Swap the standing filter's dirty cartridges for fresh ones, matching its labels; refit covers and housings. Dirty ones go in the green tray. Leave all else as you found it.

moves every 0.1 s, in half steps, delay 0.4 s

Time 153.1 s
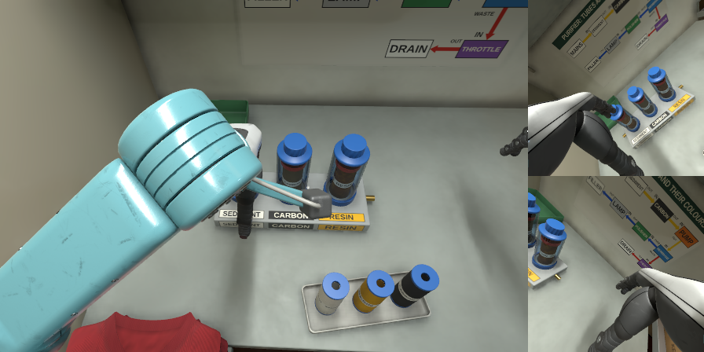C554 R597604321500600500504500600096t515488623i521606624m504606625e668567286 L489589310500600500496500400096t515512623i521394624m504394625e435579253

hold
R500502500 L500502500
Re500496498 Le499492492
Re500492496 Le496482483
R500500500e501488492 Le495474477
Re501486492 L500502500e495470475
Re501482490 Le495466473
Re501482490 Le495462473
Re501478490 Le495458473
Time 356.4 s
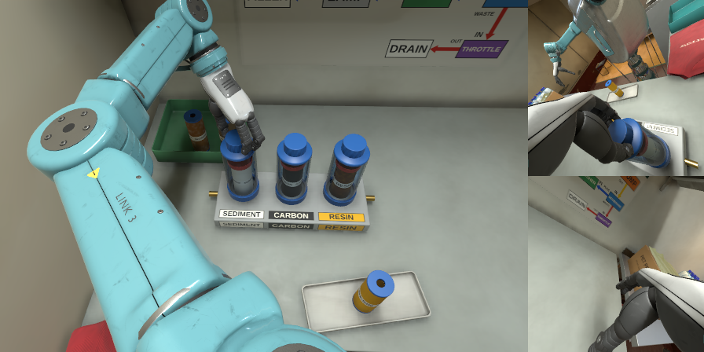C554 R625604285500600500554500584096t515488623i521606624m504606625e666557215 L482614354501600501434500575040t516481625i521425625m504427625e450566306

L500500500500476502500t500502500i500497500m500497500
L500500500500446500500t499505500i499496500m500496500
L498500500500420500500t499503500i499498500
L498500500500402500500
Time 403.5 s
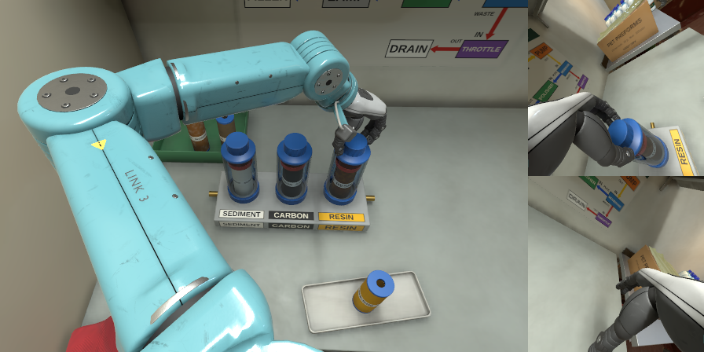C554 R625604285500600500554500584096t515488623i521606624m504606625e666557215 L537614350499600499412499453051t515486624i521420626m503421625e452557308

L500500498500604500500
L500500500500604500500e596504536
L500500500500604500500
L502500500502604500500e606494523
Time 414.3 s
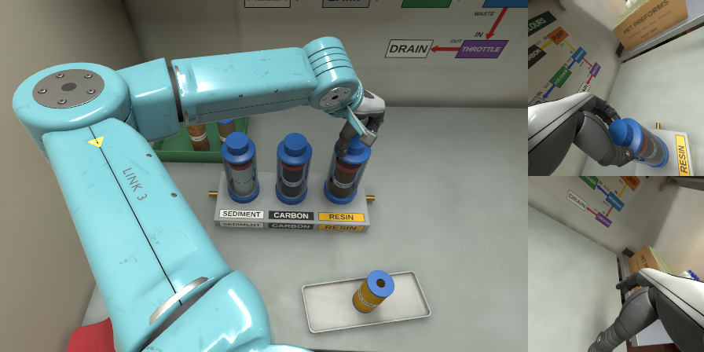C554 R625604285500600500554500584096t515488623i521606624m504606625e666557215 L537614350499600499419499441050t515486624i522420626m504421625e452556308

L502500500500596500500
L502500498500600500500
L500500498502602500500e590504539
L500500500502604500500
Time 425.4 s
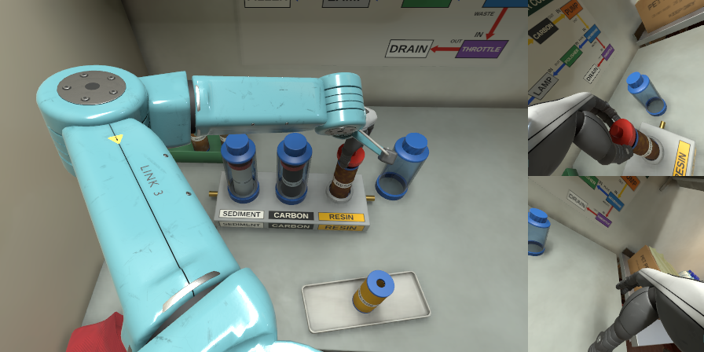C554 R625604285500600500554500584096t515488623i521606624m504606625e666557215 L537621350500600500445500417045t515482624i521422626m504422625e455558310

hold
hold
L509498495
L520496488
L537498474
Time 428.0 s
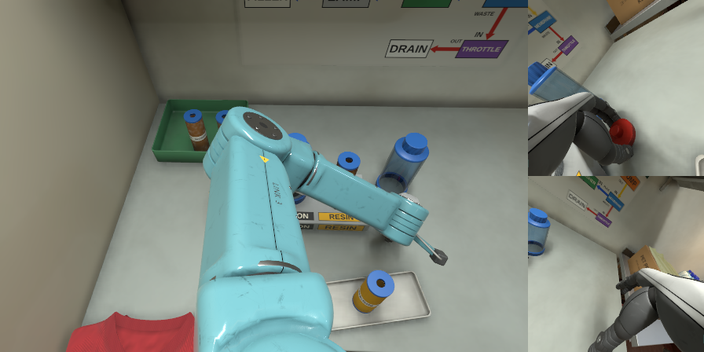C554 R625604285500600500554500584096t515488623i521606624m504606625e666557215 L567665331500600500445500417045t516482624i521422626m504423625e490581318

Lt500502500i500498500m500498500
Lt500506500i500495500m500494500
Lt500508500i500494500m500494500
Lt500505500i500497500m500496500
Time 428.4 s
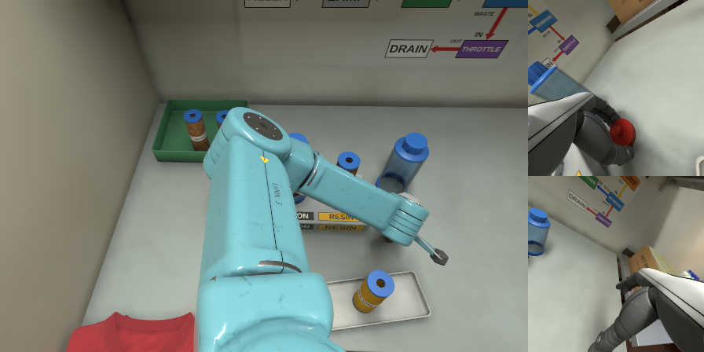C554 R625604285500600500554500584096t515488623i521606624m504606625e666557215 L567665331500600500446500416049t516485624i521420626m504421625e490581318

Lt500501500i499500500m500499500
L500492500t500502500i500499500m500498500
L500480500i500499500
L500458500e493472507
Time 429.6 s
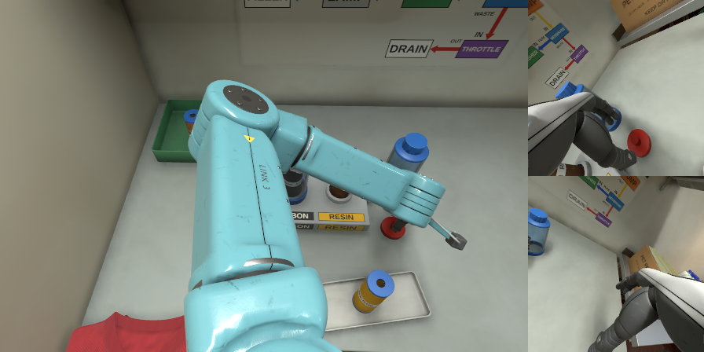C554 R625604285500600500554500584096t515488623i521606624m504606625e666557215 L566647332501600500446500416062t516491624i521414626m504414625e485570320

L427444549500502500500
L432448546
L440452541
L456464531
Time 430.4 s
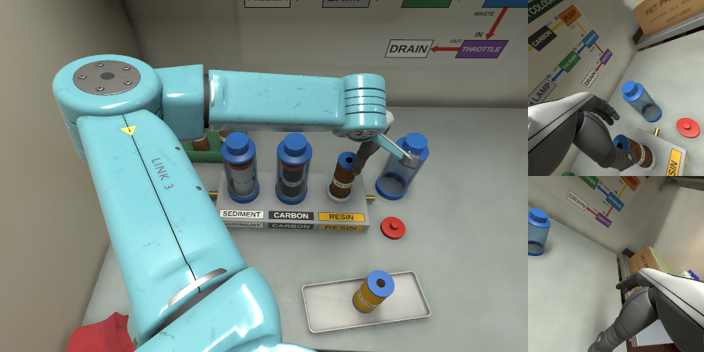C554 R625604285500600500554500584096t515488623i521606624m504606625e666557215 L542618348501600500445501417062t516492624i521415626m504415625e457556311

hold
hold
L500510500
L500522500
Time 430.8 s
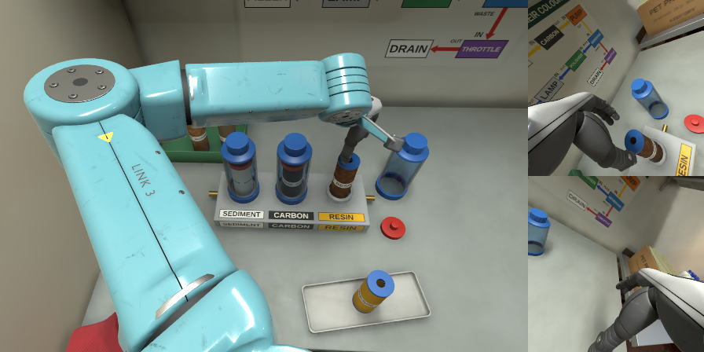C554 R625604285500600500554500584096t515488623i521606624m504606625e666557215 L537615350501600500445500417062t516492624i521415626m504415625e454556309

L500538502e507500505
L500548500t500497500i500502500m500503500e507504505
L500550500t500495500i500504500m500505500
L500550500t500497500i500501500m500501500
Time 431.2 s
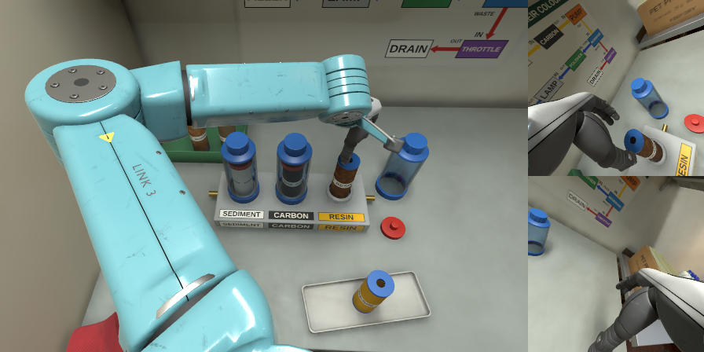C554 R625604285500600500554500584096t515488623i521606624m504606625e666557215 L537616350500600500445500417062t516492624i521415626m504415625e454556309

L500540500t500486499i500508499m500504499
L500528500t499496500i500504500m500504500
L500516500t499493500i500509500m500510500
Lt500503500i500510500m500511500
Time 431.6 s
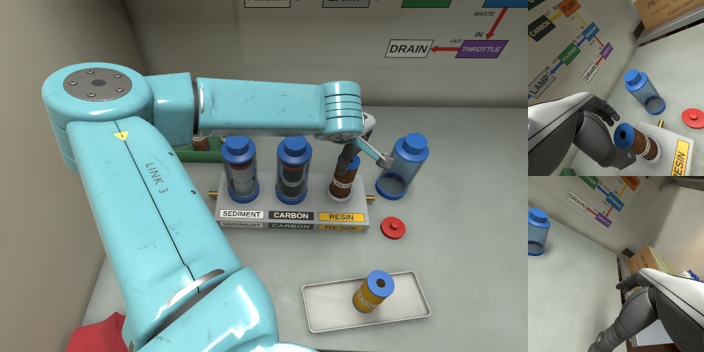C554 R625604285500600500554500584096t515488623i521606624m504606625e666557215 L537626350500600500445500417056t516489624i521418626m504418625e455557310

L500502500t500496500i500503500m500501500
Lt501482497i499508498m500500499
Lt503468492i499514496m500504498
Lt503468490i499520495m500508498
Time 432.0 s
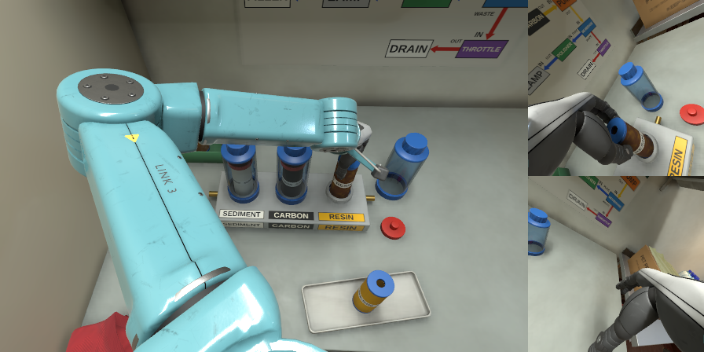C554 R625604285500600500554500584096t515488623i521606624m504606625e666557215 L537631350500600500445500417044t515482624i521423625m504423625e457560311

L500498500t503468489i499524493m501511497
L500488500m501512497
L500476500
L500462502
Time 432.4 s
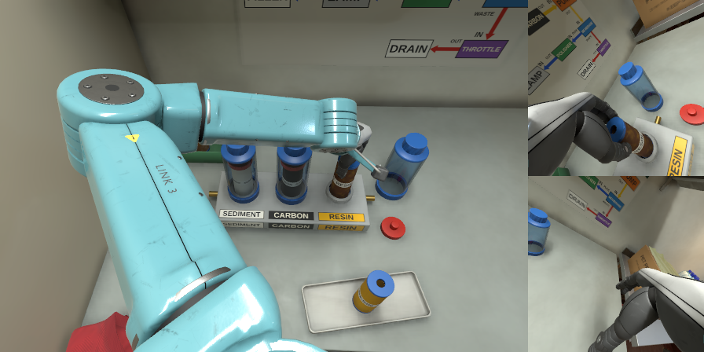C554 R625604285500600500554500584096t515488623i521606624m504606625e666557215 L537631350500600500445500417037t515478624i521425625m504426625e457560311

L498452504
L488452515500496500500
L476454527500492500500
L460448543500488500500
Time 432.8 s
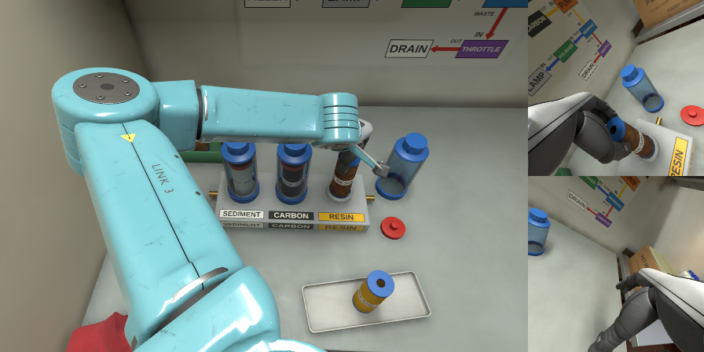C554 R625604285500600500554500584096t515488623i521606624m504606625e666557215 L537628350500600500445500417037t515478624i521426625m504426625e456559311

L447440554500486500500
L440436559500486500500
L436438561500484502500
L432440560500484502500
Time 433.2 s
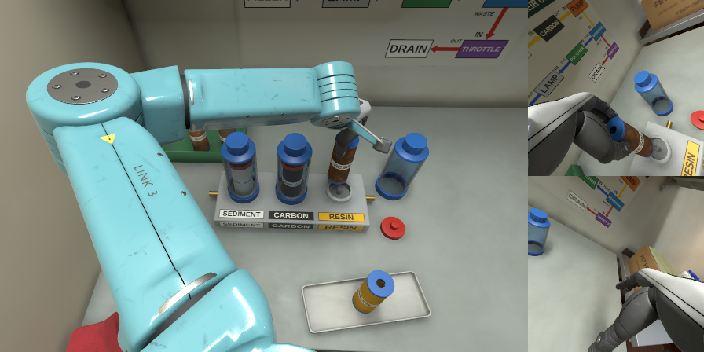C554 R625604285500600500554500584096t515488623i521606624m504606625e666557215 L535619354501600500447500415037t515478624i521426625m504426625e454557309

L430442560500484500500
L428446560500484500500
L424448557502484500500
L422452557502484500500e494488497
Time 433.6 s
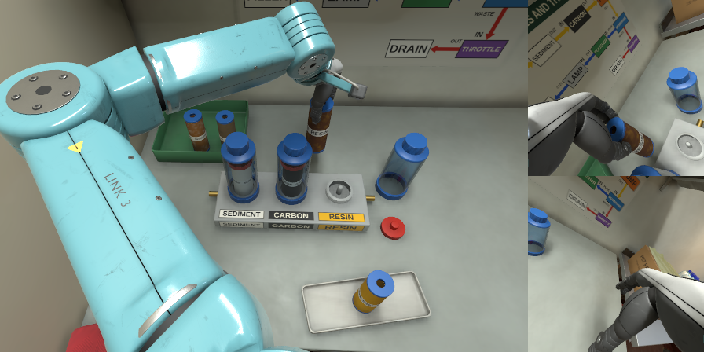C554 R625604285500600500554500584096t515488623i521606624m504606625e666557215 L521605367500600500458500409037t515478624i521426625m504426625e449554306

L419456554500484500500e500488500
L415462552500486502500e504490500
L411468549502486502500e502492502
L407474547502484500500e504492502
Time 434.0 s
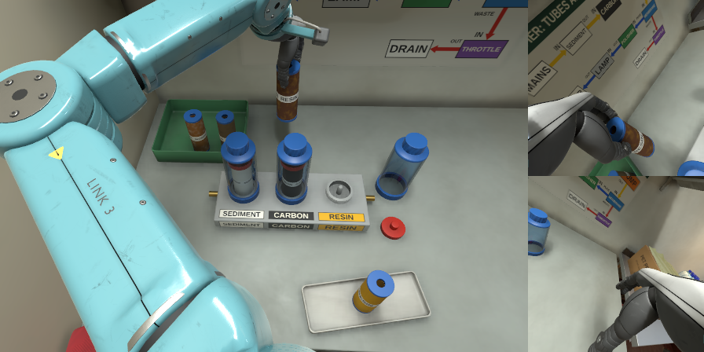C554 R625604285500600500554500584096t515488623i521606624m504606625e666557215 L505594380501600500469500405037t515478624i521426625m504426625e447553304

L404482542500484500500
L401492538500484502500
L399502532502484502500
L398516526502484500500
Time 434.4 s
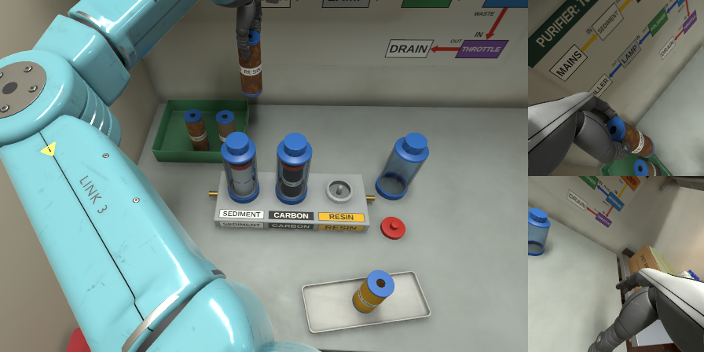C554 R625604285500600500554500584096t515488623i521606624m504606625e666556215 L486586391500600500479500402037t515478624i521426625m504426625e448551304

L399530518502484500500
L406546510500484502500
L413558503500484502500
L422570494500484500500
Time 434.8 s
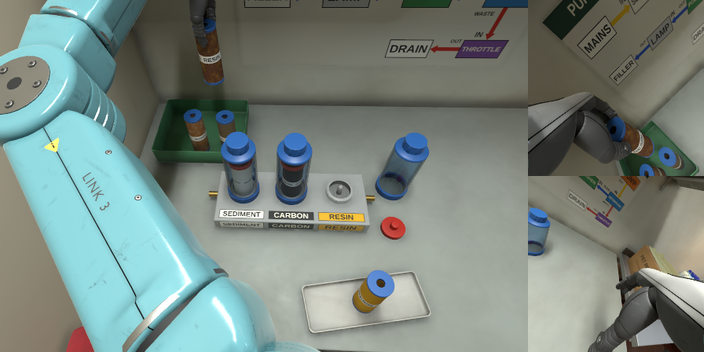C554 R625605285500600500554500584096t515488623i521606624m504606625e666556215 L468585398500600500490500401037t515478624i521426625m504426625e449550305

L429580489502484500500
L441588487502484500500
L455592486500484500500
L467588486500486500500
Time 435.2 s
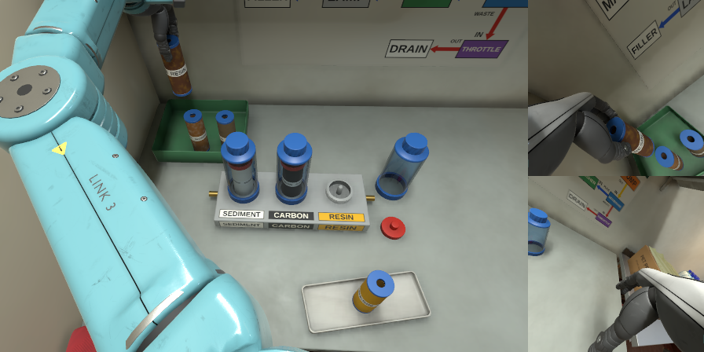C554 R625604285500600500554500584096t515488623i521606624m504606625e666556215 L445596400501600500503500400037t515478624i521426625m504426625e449553305

L479578489500488500500
L491558495500492500500
L498536498500494500500
L498516500
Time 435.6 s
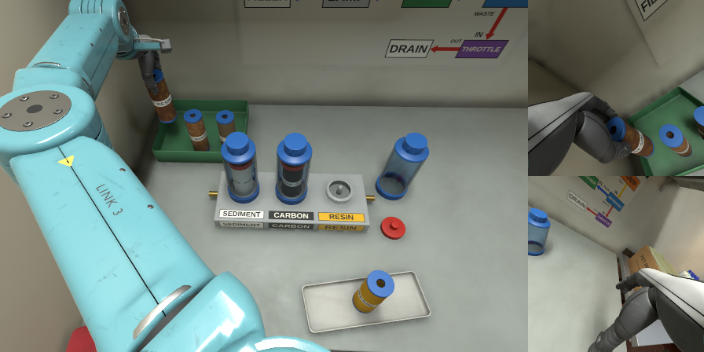C554 R625604285500600500554500584096t515488623i521606624m504606625e666556215 L433615397501600500514500401037t515478624i521426625m504426625e446558302

hold
hold
hold
hold
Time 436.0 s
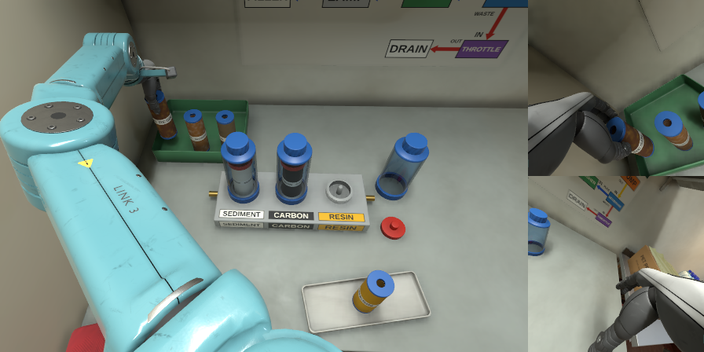C554 R625604285500600500554500584096t515488623i521606624m504606625e666556215 L431626396500600500520500402037t515478624i521426625m504426625e447561303

hold
L502508498
L502520498
L502536500
L500548500
L500548500
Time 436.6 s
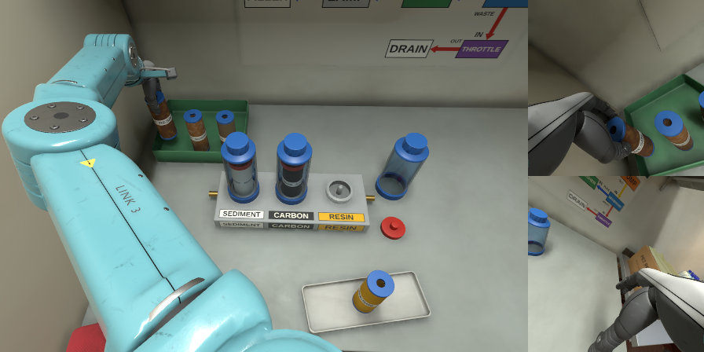C554 R625604285500600500554500584096t515488623i521606624m504606625e666556215 L431626396500600500520500402037t515478624i521426625m504426625e447562303

L500540500
L500526500
L500514500
L500506500
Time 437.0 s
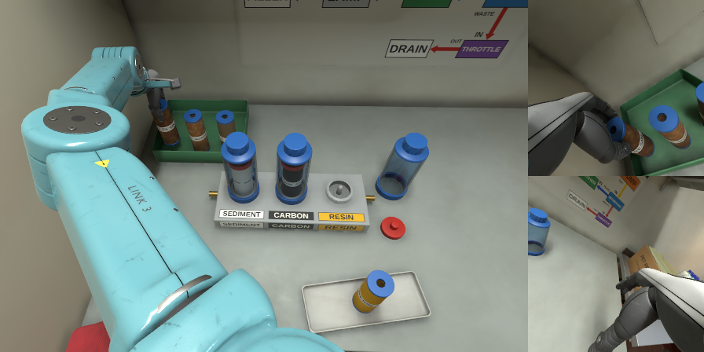C554 R625604285500600500554500584096t515488623i521606624m504606625e666556215 L432633396501600500520500402037t515478624i521426625m504426625e449565305

L500502500t502476493i500518496m500509498
Lt500491498i500506499m500503499
L500500500500498500500t500501500i500499500m500499500
Lt500501500
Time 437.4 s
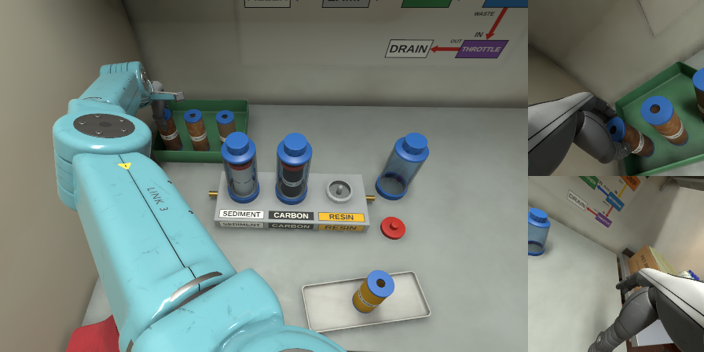C554 R625604285500600500554500584096t515488623i521606624m504606625e666556215 L432640396501600500520500402037t515478624i521426625m504426625e452568306

Lt500501500i499498500m500498500
Lt500501500i500498500m500497500
Lt500506500i500494500m500494500
Lt501509500i500493500m500494500
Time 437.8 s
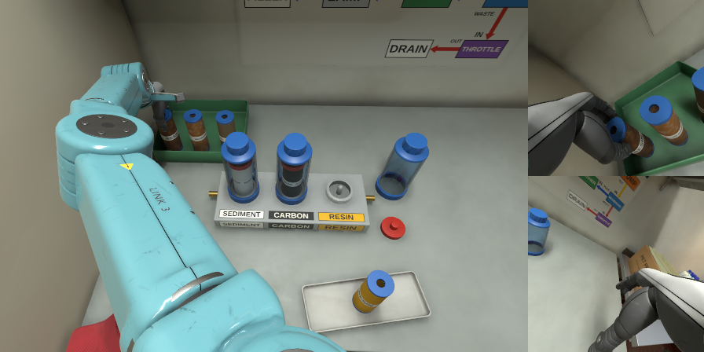C554 R625604285500600500554500584096t515488623i521606624m504606625e666556215 L432640396501600500521500402039t515479624i521425625m504426625e452569306

Lt501506500i500496500m500497500
Lt500501500i500501500m500501500
L500492500t500502500i501500500m500499500
L500482500i500499500
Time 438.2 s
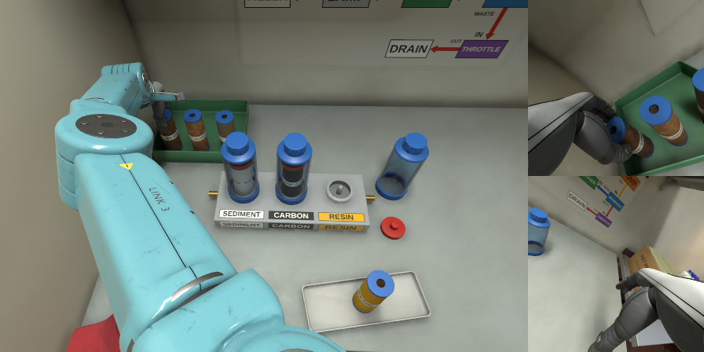C554 R625604285500600500554500584096t515488623i521606624m504606625e666556215 L432640396501600500521500402045t515482624i521422625m504422625e452569306

L500466500i500499500
L500452498
L507444495500508500500
L518448488500518500500
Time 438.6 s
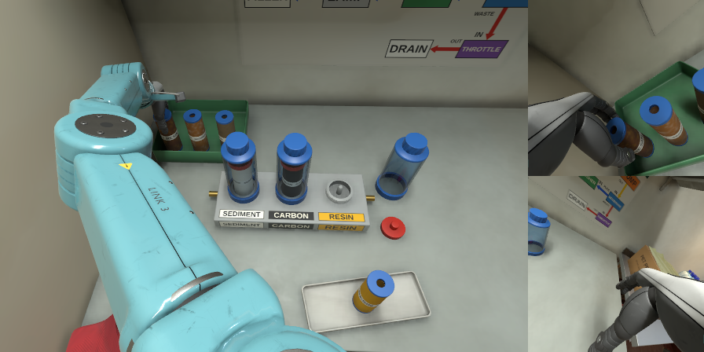C554 R625604285500600500554500584096t515488623i521606624m504606625e666556215 L432640396500600500521500402053t515487624i521418625m504419625e452568306

L531452478500528500500
L544454467500534500500
L555456461500536500500
L560460457498538500500
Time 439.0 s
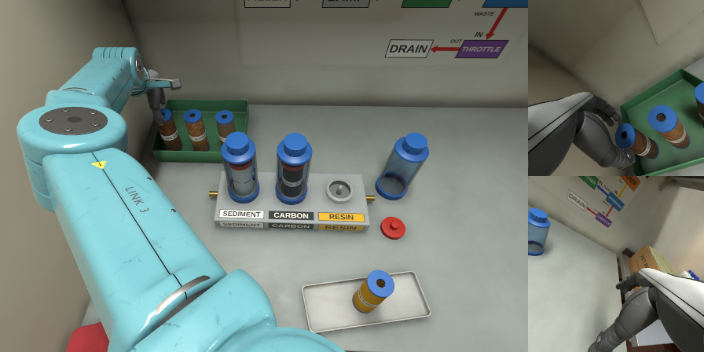C554 R625604285500600500554500584096t515488623i521606624m504606625e666556215 L432630396500600500519500402057t515489624i521417625m504418625e447563303

L562466455498538500500
L564470456500538498500
L564472454500538498500
L564474454498538498500
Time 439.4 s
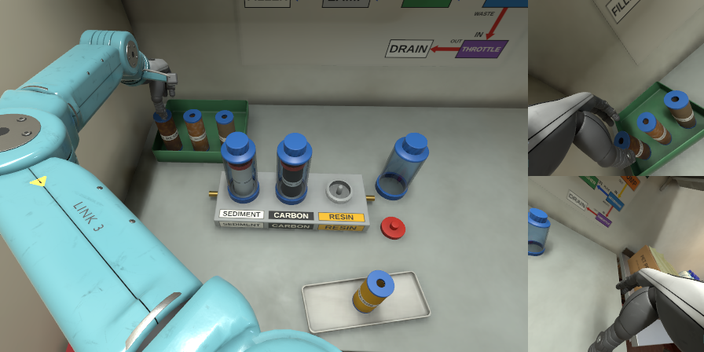C554 R625604285500600500554500584096t515488623i521606624m504606625e666556215 L441620389500600501496501400057t515489624i521417625m504418625e438558295

L564478452498538500500e486500480
L564480452498538500500e486504480
L563482449498538498500t500502500i500497500m500497500
L563482449498538498500
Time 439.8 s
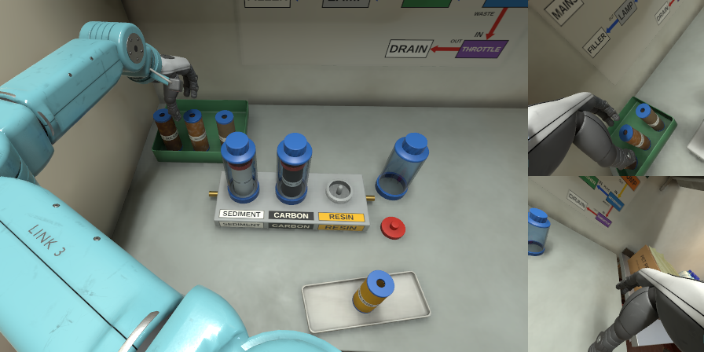C554 R625604285500600500554500584096t515488623i521606624m504606625e666556215 L454613380500600501468501405057t515489624i521417625m504418625e433555287

L563486449498538500500t500502500i500498500
L565488450500538500500
L565490448500538498500
L563492447498538498500
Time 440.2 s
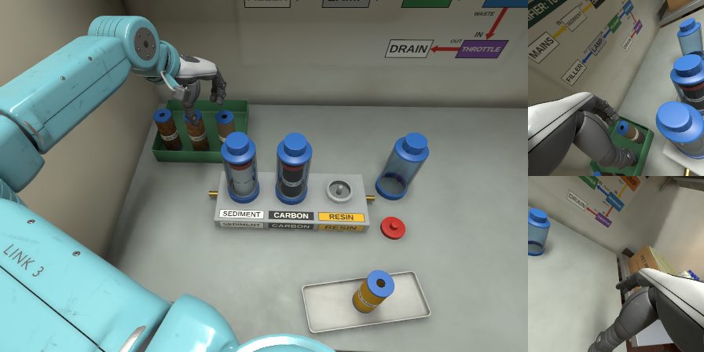C554 R625604285500600500554500584096t515488623i521606624m504606625e666556215 L468609369500600500443500418058t515490624i521417625m504417625e431555283

L561494445498538500500
L561496445498536500500
L561496445500536500500
L561498445500538500500
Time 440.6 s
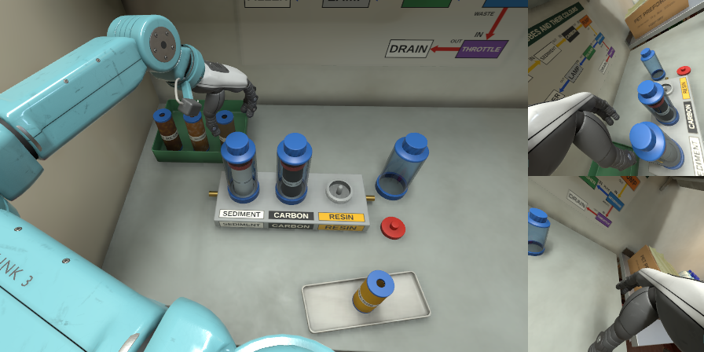C554 R625604285500600500554500584096t515488623i521606624m504606625e666556215 L482606358500600501422500437061t515491624i521415625m504415625e430555281

L561502445498538500500
L562504443498538500500
L560508443500538500500
L558510443500538498500
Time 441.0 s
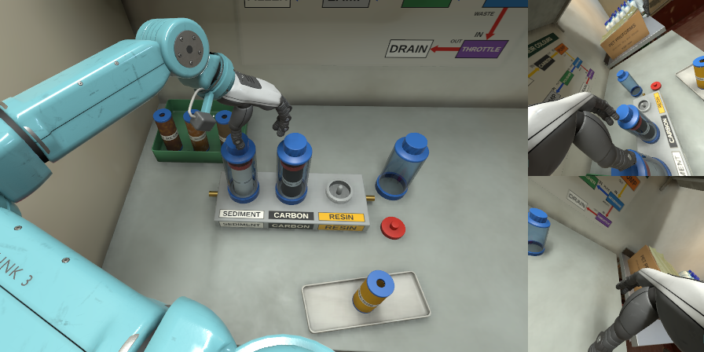C554 R625604285500600500554500584096t515488623i521606624m504606625e666556215 L495605346500600500408500460061t515491624i521415625m504415625e430555282

L558512443498536498500
L558512443498536500500
L556516440500538500500
L554520440500538500500
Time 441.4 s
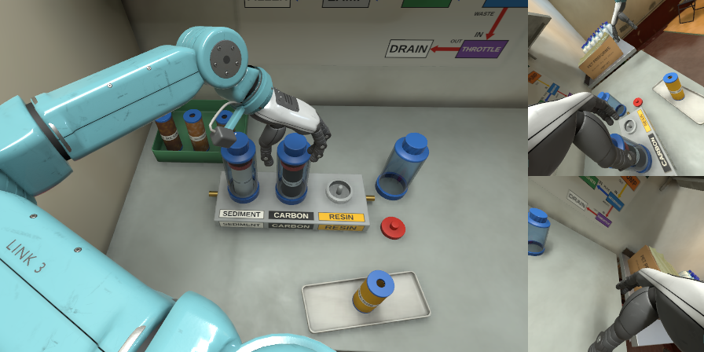C554 R625604285500600500554500584096t515488623i521606624m504606625e666556215 L508606334499600500401499488061t515491624i521415625m504415625e432555286

L552522440500538500500
L552526442498538500500
L550530442498536500500e539506543
L548532441500536500500
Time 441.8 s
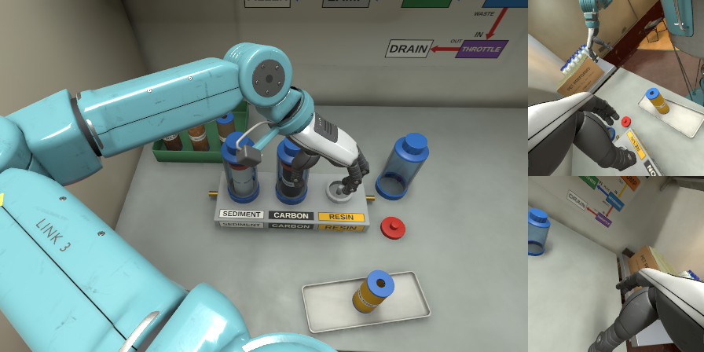C554 R625604285500600500554500584096t515488623i521606624m504606625e666556215 L520609322500600500401500515061t515491624i521415625m504415625e436556292

L544536441500538498500
L540542440500538500500
L535544446500534500500
L528544453500532500500
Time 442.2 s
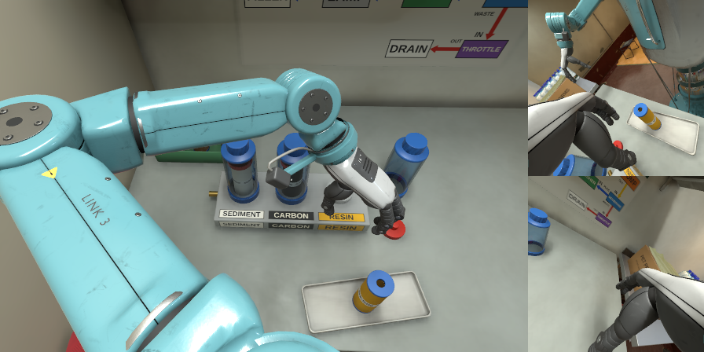C554 R625604285500600500554500584096t515488623i521606624m504606625e666556215 L531614309500600499409500542061t515491624i521415625m504415625e444558300

L519536464500526500500
L511524477500516500500
L505514489498508498500
hold
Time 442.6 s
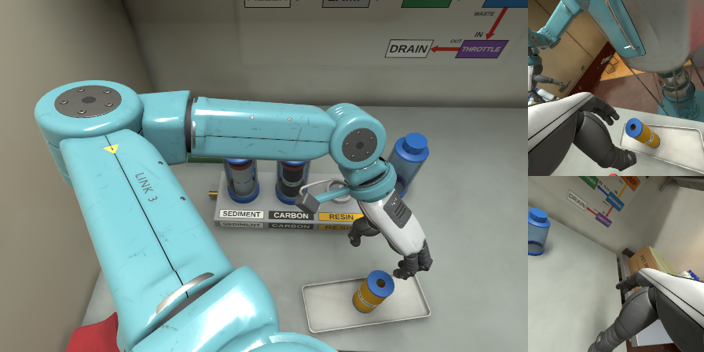C554 R625604285500600500554500584096t515488623i521606624m504606625e666556215 L539622298499600500422499563061t515491624i521415625m504415625e454562309

L500500500500500500500
hold
hold
L500502502
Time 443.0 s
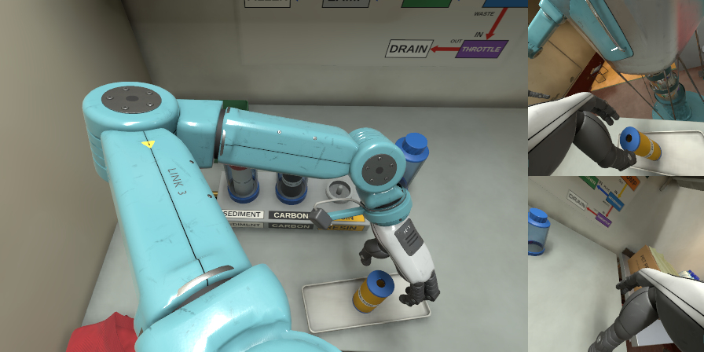C554 R625604285500600500554500584096t515488623i521606624m504606625e666556215 L543629291500600500434500575061t515491624i521415625m504415625e460565312

L500510502
L498522502t500497500i500503500m500503500
L498536500t500496500i500502500m500501500
L500546500t501485499i500509500m501504500
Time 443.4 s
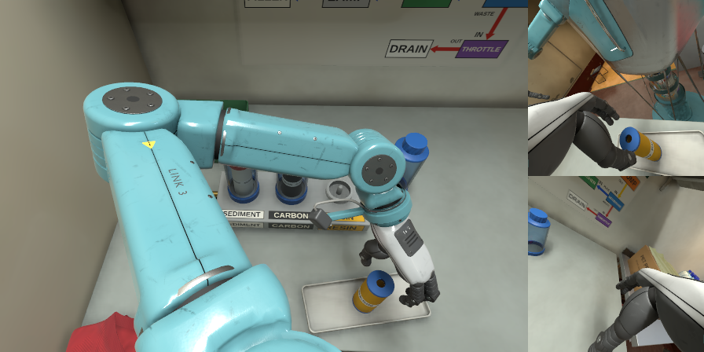C554 R625604285500600500554500584096t515488623i521606624m504606625e666556215 L543629291500600500434500575061t515491624i521415625m504415625e460565312

L500542500t500497500i500503500
L500530500t500491500i500507500m500505500
L500516500t501483497i500513498m500509499
L500506502t502470492i499521496m500512498
